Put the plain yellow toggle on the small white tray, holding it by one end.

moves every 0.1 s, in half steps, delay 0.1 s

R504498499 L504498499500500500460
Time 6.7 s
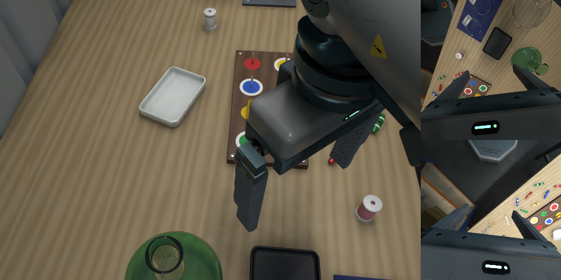C555 R604586411500600500417500444128e687528431 L517596299500600500417500444128e554531222

L503500514500506500460
L499504541502516502460
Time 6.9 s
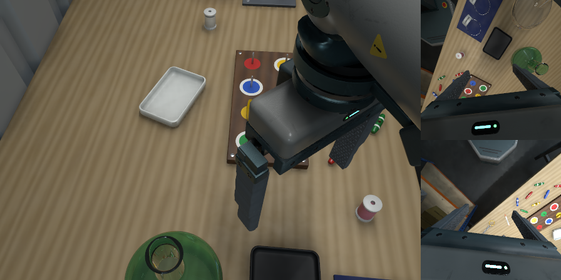C555 R604586411500600500417500444128e687528431 L517596299500600500417500444110e554531222

L496510570504526501460e483452560
L495514594504530501460e484418588
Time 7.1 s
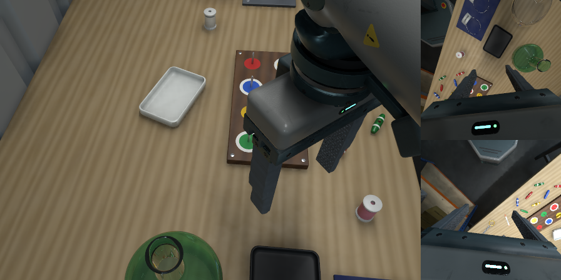C555 R604586410500600500417500444128e687528431 L517596302500600501415500448071e553531224

L494518611504530501486e484408611
L492522625507532503500e478424626
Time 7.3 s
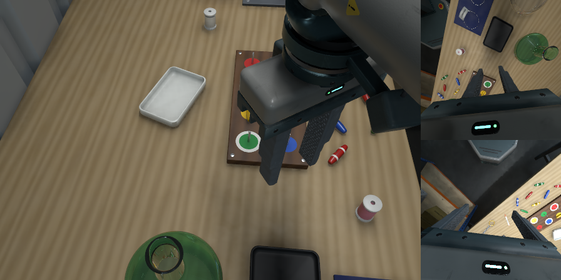C555 R604586411500600500417500444128e687528431 L516598310500600501411501455042e552525230

L491528638507534503500
L490532646509536502500
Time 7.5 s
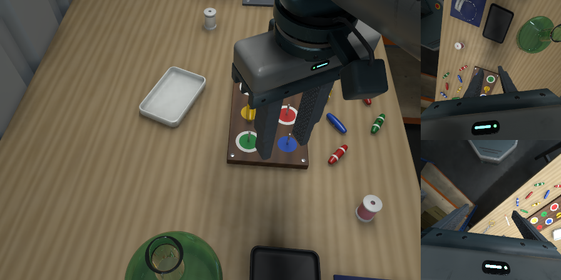C555 R604586411500600500417500444128e687528431 L515600320500600502407501463042e551518239

L490536648509538502500
L490542648508538501500
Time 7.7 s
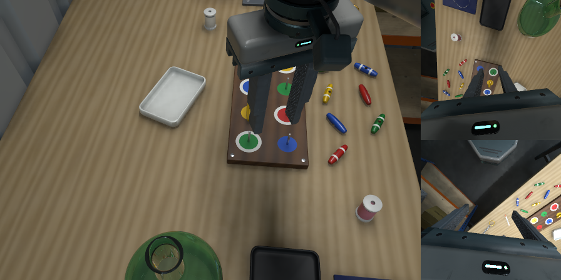C555 R604586411500600500417500444128e687528431 L514602331500600503404501472042e548514250

L492546646508538501500e480506646
L491556642509536502500e484516645
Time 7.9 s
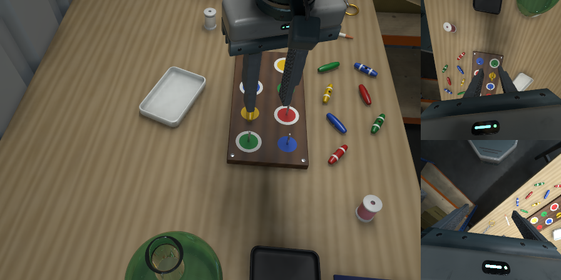C555 R604586411500600500417500444128e687528431 L513606342500600505402501483042e546513261

L494566633509536502500
L495574605509536502500
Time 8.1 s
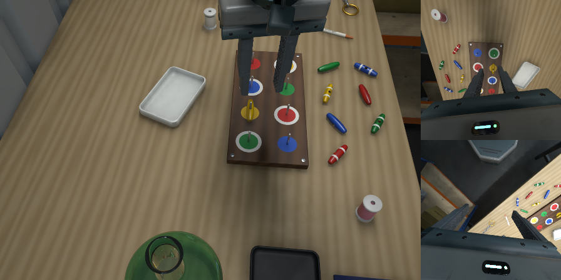C555 R604586411500600500417500444128e687528431 L512610354501600506400501492042e545514273

L497574574509536502500
L499558541507526503500
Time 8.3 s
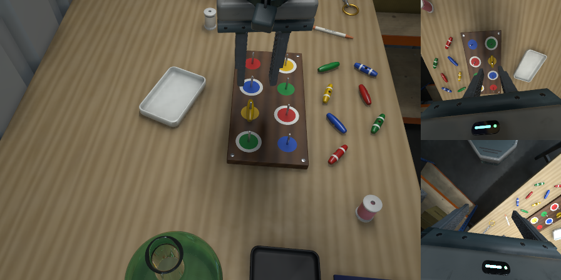C555 R604587411500600500417500444128e687528431 L511617362501600508400501502042e544517283

L499536518
hold
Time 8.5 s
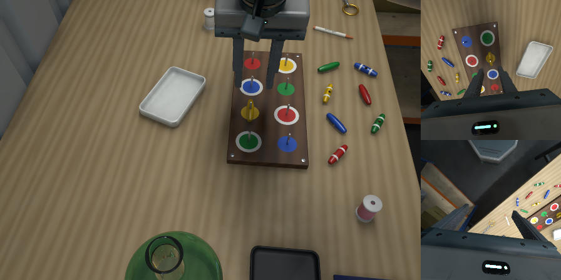C555 R604587411500600500417500444128e687528431 L511622365502600509400501510042e543520287

hold
hold
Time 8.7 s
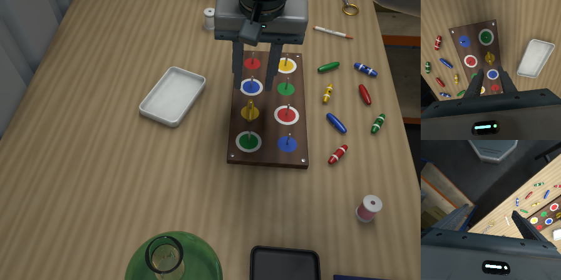C555 R604586410500600500417500444128e687528431 L511623366501600510401500511042e542521287

hold
L502498500
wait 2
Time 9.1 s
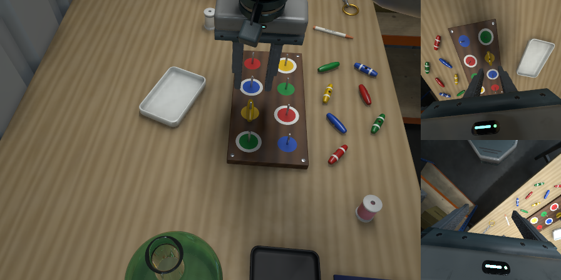C555 R604586411500600500417500444128e687528431 L511623366501600510401500511042e542522287

hold
L506496499
L506494499
hold
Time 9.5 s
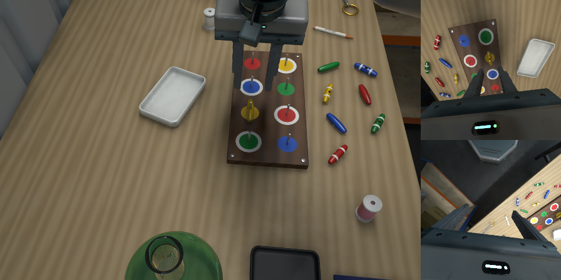C555 R604586411500600500417500444128e687528431 L511623366501600510401500511042e542522287

hold
hold
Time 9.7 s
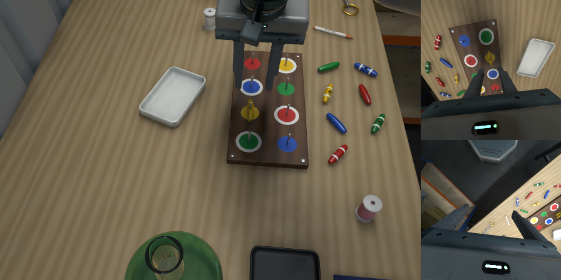C555 R604586411500600500417500444128e687528431 L511623366501600510401500511042e542521287

L502522498
L500546500500498500500
L498560498
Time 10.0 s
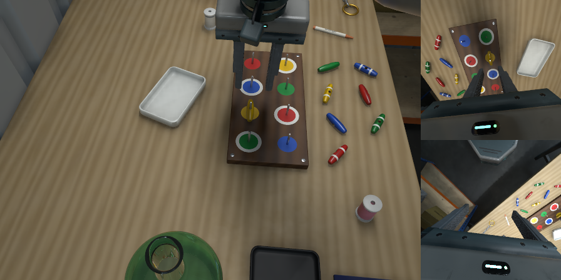C555 R604586411500600500417500444128e687528431 L511623366501599510401500511042e542522287

L498556500
L500540500
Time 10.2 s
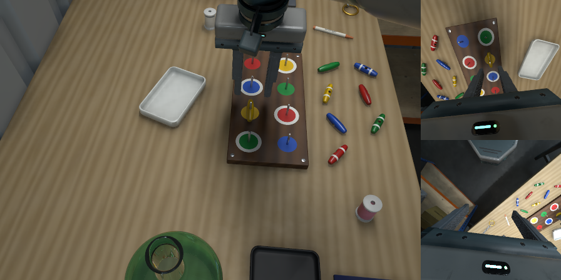C555 R604586411500600500417500444128e687528431 L511628366501600510401500511042e541524289

L504524499
L504510499
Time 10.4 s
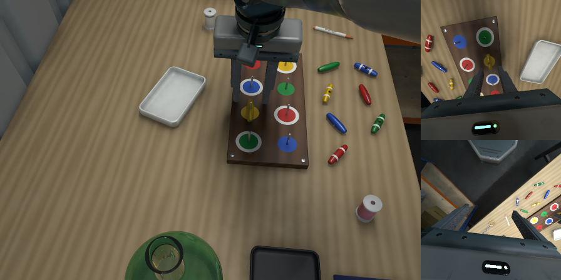C555 R604587411500600500417500444128e687528431 L510633366501600510401500510042e541526290

hold
hold
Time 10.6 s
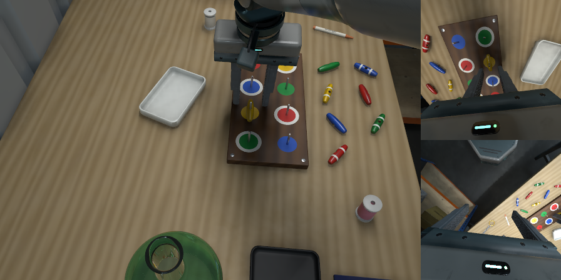C555 R604586411500600500417500444128e687528431 L510634366501600510401500510042e541527290

L502498500500498500467
hold
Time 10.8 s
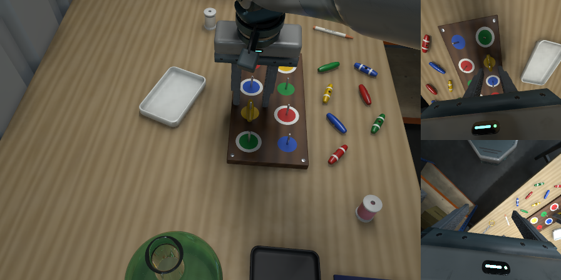C555 R604586411500600500417500444128e687528431 L511634366501600510401500510042e541527290

hold
hold
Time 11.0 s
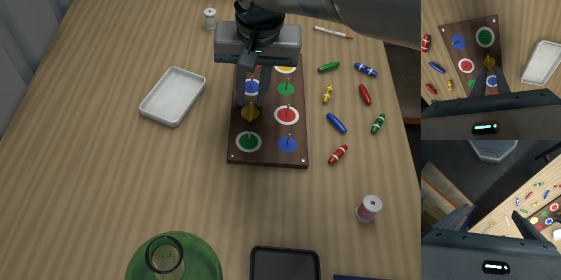C555 R604586411500600500417500444128e687528431 L510634366501600510400500510012e541527290

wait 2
L504494499
L504490499
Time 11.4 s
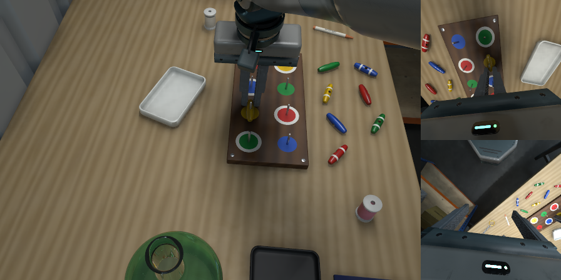C555 R604586411500600500417500444128e687528431 L510634366501600510400500509012e541527290

L504476499
L502462500
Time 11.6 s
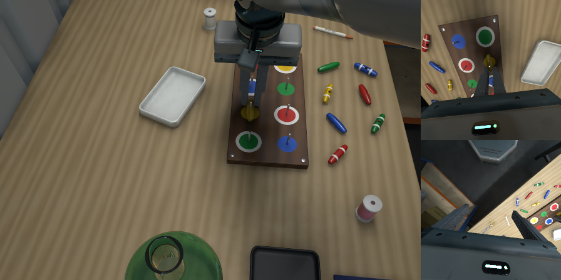C555 R604586411500600500417500444128e687528431 L511634366501600510400500509012e541527290

L502440500
L498426500
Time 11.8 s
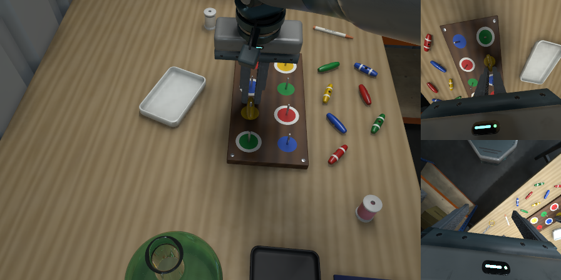C555 R604586411500600500417500444128e687528431 L511632366501600510400500509012e541526289

L481426506503498506500
L457436512508494513500
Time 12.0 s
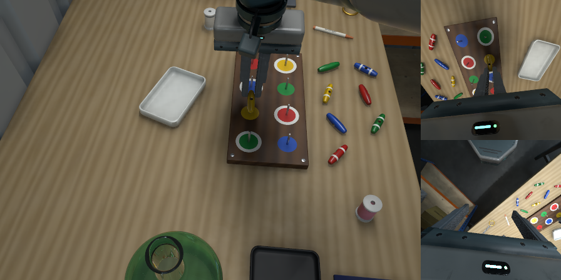C555 R604586411500600500417500444128e687528431 L510627366501599510400500509012e542523288

L425456522511490518500
L399472529515488524500
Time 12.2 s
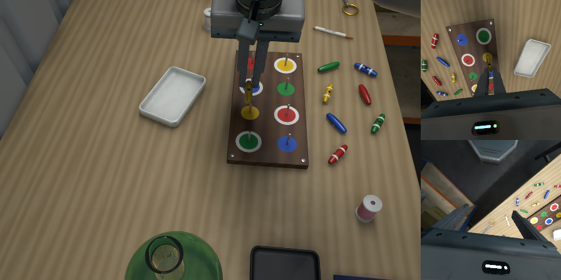C555 R604586411500600500417500444128e687528431 L508621367499599511400498509012e542521287

L384490533515488526500
L378502534517488527500
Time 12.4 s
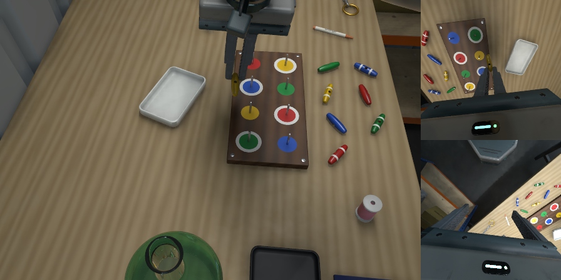C555 R604586411500600500417500444128e687528431 L500619369493599515400492505012e542521288

L386518533517490525500
L400528530516490523500
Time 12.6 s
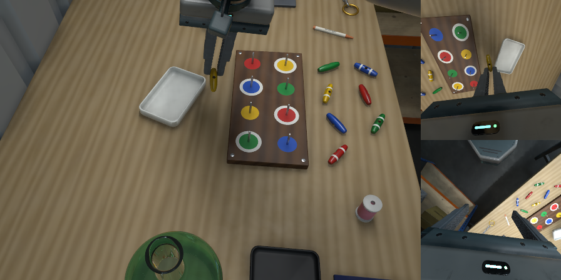C555 R604586411500600500417500444128e687528431 L491619372486597519401485501012e542523290

L427538522513490518500
L454540515510488512500
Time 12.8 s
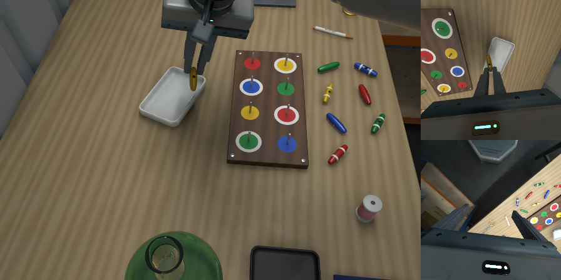C555 R604586411500600500417500444128e687528431 L482621374479595522402479498012e541527292

L477532508
hold
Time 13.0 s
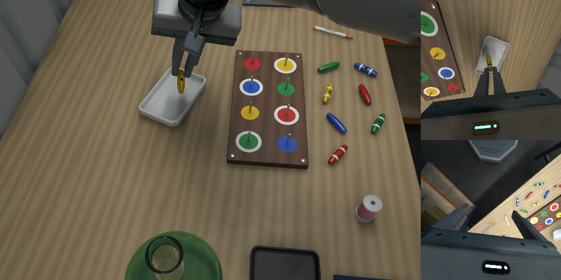C555 R604586411500600500417500444128e687528431 L477624376475594524403476494012e540530294

hold
hold
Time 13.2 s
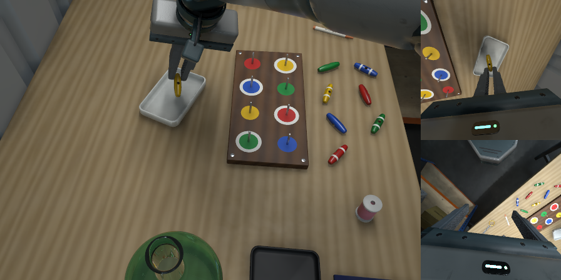C555 R604586411500600500417500444128e687528431 L475627376473593525404474492012e540531295

L504496499502500502500
hold
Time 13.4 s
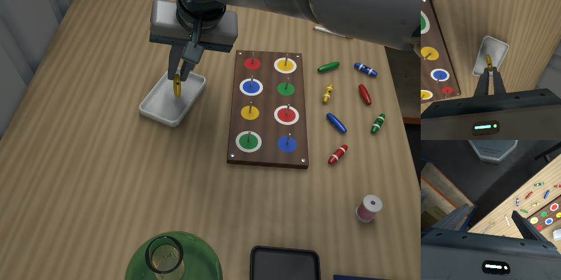C555 R604586411500600500417500444128e687528431 L475627376473593525404474492012e540531295

hold
hold
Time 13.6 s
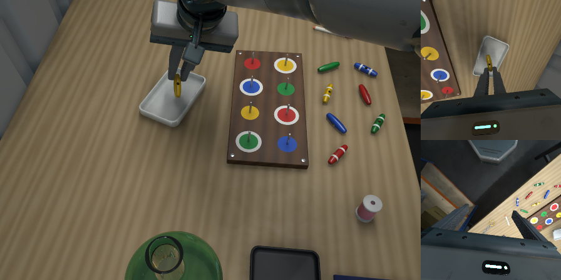C555 R604586411500600500417500444128e687528431 L475627376473593526404474492012e540531294

L502518498
L502538500e498522523
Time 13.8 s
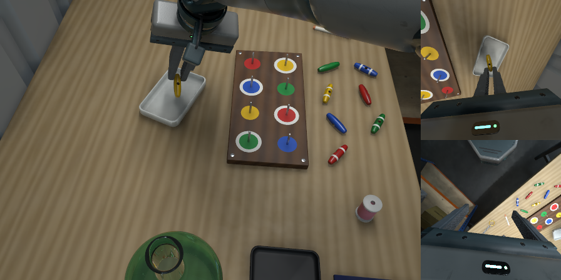C555 R604586411500600500417500444128e687528431 L475627376473593526404474492012e540531294

L502550498e499524529
L502544500e502518532
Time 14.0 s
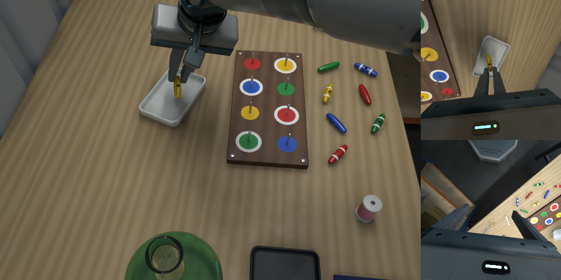C555 R604586411500600500417500444128e687528431 L475629376473593526404474492012e540532295

L504528497
L504512499
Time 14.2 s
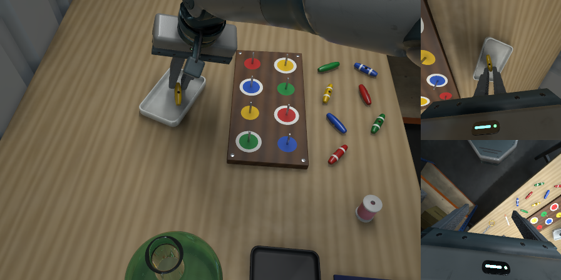C555 R604587411500600500417500444128e687528431 L475634376473593526404474491012e540533297

hold
hold
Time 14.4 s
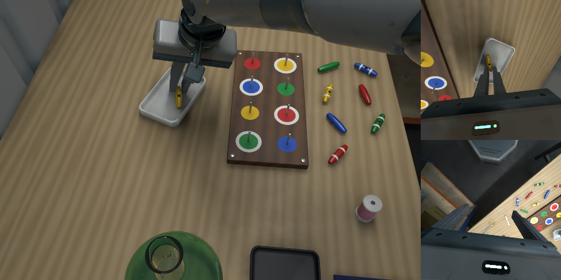C555 R604587411500600500417500444128e687528431 L475635376473593526404474492012e540533298

hold
hold
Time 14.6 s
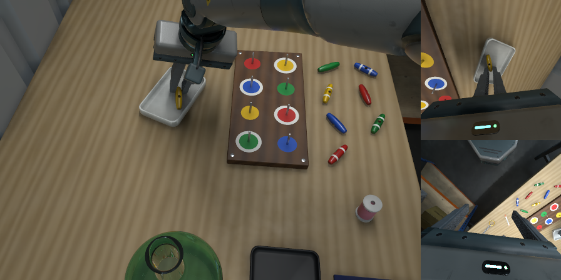C555 R604586411500600500417500444128e687528431 L475635376472593526404474492012e540533298

L504496499498500500509
hold
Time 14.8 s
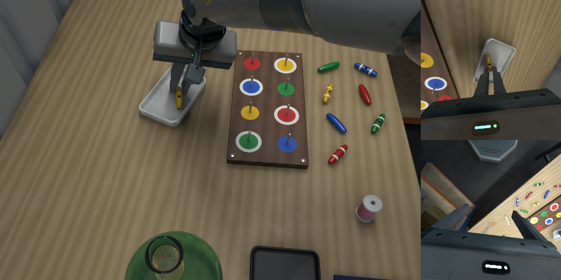C555 R604586411500600500417500444128e687528431 L475636376473593526404474492014e540533298

hold
hold
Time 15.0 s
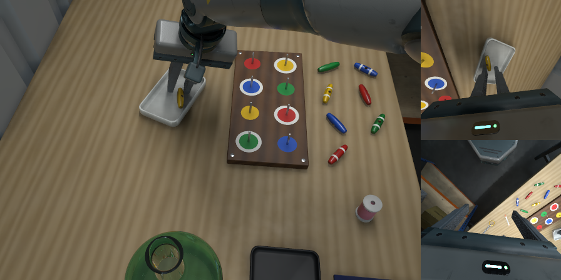C555 R604586411500600500417500444128e687528431 L475635376472593525404474492021e540533298

L504484499
L504462499
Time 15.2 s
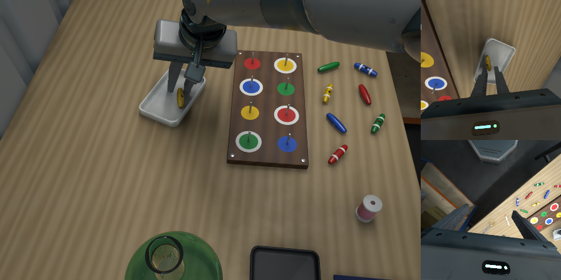C555 R604586411500600500417500444128e687528431 L475635376473593525404474492021e540533298

L511428492
L521398482
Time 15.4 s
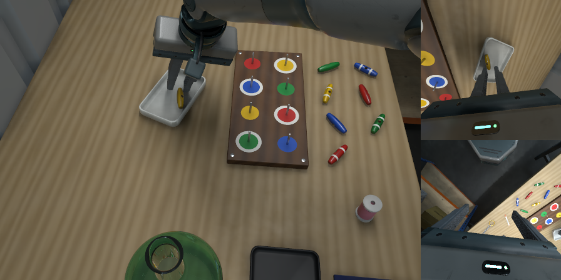C555 R604587411500600500417500444128e687528431 L475633376472593525404474492021e541532298

L531380472500500500540
L537376467500500500540
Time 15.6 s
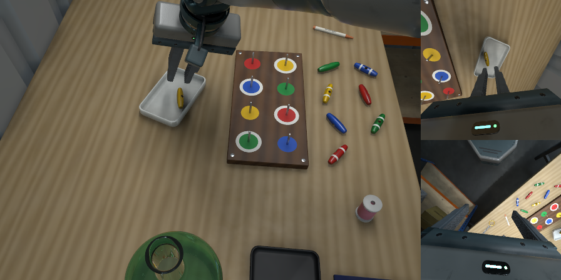C555 R604587411500600500417500444128e687528431 L477625375472593525404474492021e541528295

L533398472500500500540e517440458
L521436482500500500540
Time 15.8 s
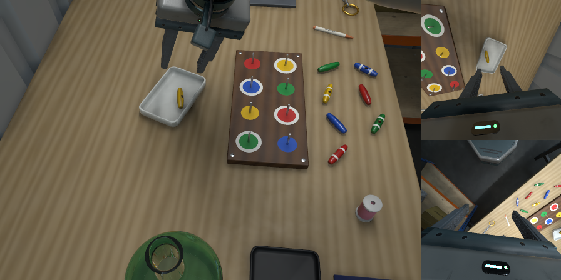C555 R604586411500600500417500444128e687528431 L480615372472593526404473492063e543521290

L510470490500500500540
L506490497500500500536
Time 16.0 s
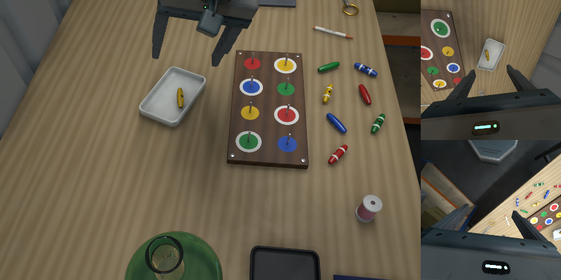C555 R604586411500600500417500444128e687528431 L481610371472592526404473492102e544517287

hold
hold
